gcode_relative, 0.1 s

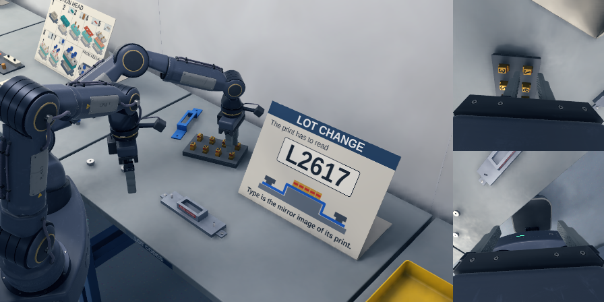R 309 12 229, 0 0 -100, 0 -100 0, 110. L 642 305 70, 0 0 -100, -56 -83 0, 32. Base. Camera 305 -1191 1150, 17 79 -58, 98 -21 0

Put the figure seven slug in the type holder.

T2 G91 G1 X0.7 Y-0.1 Z-4.0
